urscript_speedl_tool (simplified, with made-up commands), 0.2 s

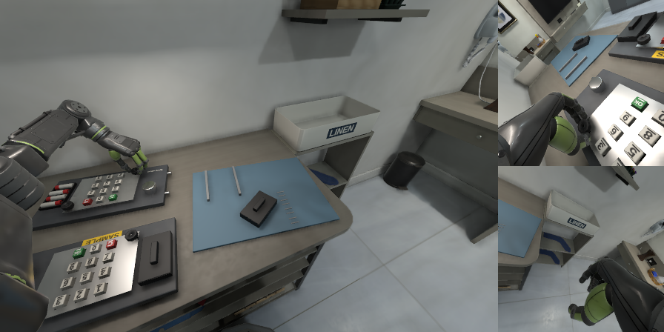R 436 235 172, 0 100 -1, 18 1 98, 28, tips 15 17 124, 15 77 125, 6 43 74, -10 40 66, -21 39 60. L -400 424 474, 0 100 0, -100 0 0, 24, tips 14 -27 124, 24 -66 125, 6 -66 125, -10 -43 56, -22 -42 51. Base. Head 10 41. Camera 470, 0 65 76, 100 0 0

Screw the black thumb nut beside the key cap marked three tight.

right: speedl(in_tool([0.000, 0.000, 0.000, 0.00, 0.00, 0.00]), a=5)
right: rq_move(179)
right: set_thumb([0.000, 0.000, 0.000])
right: set_index([0.000, 0.000, 0.000])
right: set_middle([0.000, 0.000, 0.000])
right: set_ring([0.000, 0.000, 0.000])
right: set_little([0.000, 0.000, 0.000])
left: speedl(in_tool([0.001, 0.002, 0.000, -0.01, 0.01, -1.51]), a=5)
left: rq_move(179)
left: set_thumb([-0.001, 0.005, 0.001])
left: set_index([0.000, 0.000, 0.000])
left: set_middle([0.000, 0.000, 0.000])
left: set_ring([0.000, 0.003, 0.006])
left: set_little([0.000, 0.000, 0.000])
set_base([0.000, 0.000, 0.00])
set_head([0.00, 0.00])
